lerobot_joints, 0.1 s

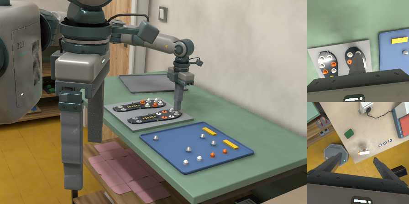R joints 4 125 3 123 -56 78 -152, 393 -455 321, 0 0 -100, 0 -100 0, 128. L joints 72 66 -77 98 -98 87 -114, 572 474 49, 0 0 -100, 57 -82 0, 0. Torso joints 721. Base. Camera 503 -920 595, -2 93 -36, 100 5 7
{"right_j1.pos": 4.2, "right_j2.pos": 124.9, "right_j3.pos": 2.9, "right_j4.pos": 122.5, "right_j5.pos": -56.3, "right_j6.pos": 77.8, "right_j7.pos": -151.6, "right_grip.pos": 100, "left_j1.pos": 71.9, "left_j2.pos": 66.1, "left_j3.pos": -77.2, "left_j4.pos": 97.8, "left_j5.pos": -97.9, "left_j6.pos": 87.4, "left_j7.pos": -114.0, "left_grip.pos": 0, "t1.pos": 720.8, "forward.pos": 0.0, "left.pos": 0.0, "turn_left.pos": 0.0}

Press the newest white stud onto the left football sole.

{"right_j1.pos": 4.2, "right_j2.pos": 124.8, "right_j3.pos": 2.9, "right_j4.pos": 122.5, "right_j5.pos": -56.3, "right_j6.pos": 77.8, "right_j7.pos": -151.6, "right_grip.pos": 100, "left_j1.pos": 71.5, "left_j2.pos": 66.0, "left_j3.pos": -77.3, "left_j4.pos": 97.7, "left_j5.pos": -98.2, "left_j6.pos": 86.9, "left_j7.pos": -113.9, "left_grip.pos": 0, "t1.pos": 720.8, "forward.pos": -0.1, "left.pos": 0.1, "turn_left.pos": 0.0}
